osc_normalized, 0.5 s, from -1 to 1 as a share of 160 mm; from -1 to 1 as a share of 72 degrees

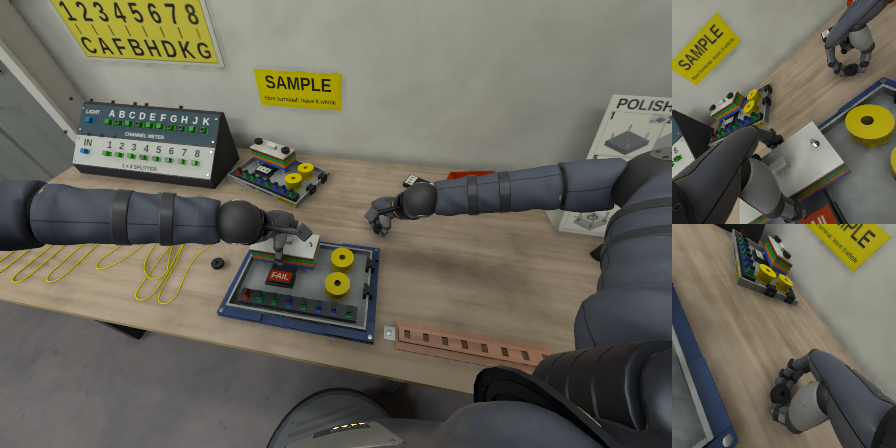R 533 -260 809, 0 0 -100, 100 8 0, 24, tips 15 27 124, 24 66 126, 7 65 125, -10 43 56, -22 42 50. L 503 6 855, 0 0 -100, -90 43 0, 82, tips 15 2 125, 23 -96 126, 6 -95 126, -10 -40 66, -21 -39 59. Base. Head -15 48. Camera 126 -21 1331, 65 -17 -74, -26 -97 0

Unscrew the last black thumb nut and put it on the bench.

[0.000, 0.000, 0.000, 0.000, 0.000, 0.000, 0.17, -0.001, -0.058, 0.002, 0.001, 0.067, 0.001, 0.000, 0.061, 0.002, 0.001, -0.014, 0.027, -0.002, -0.006, 0.018, 0.000, 0.000, 0.000, 0.000, 0.000, 0.000, -0.71, 0.000, 0.000, 0.000, 0.000, 0.000, 0.000, 0.000, 0.000, 0.000, 0.000, 0.000, 0.000, 0.000, 0.000, 0.000, 0.000, 0.000, 0.000, 0.000, 0.000]
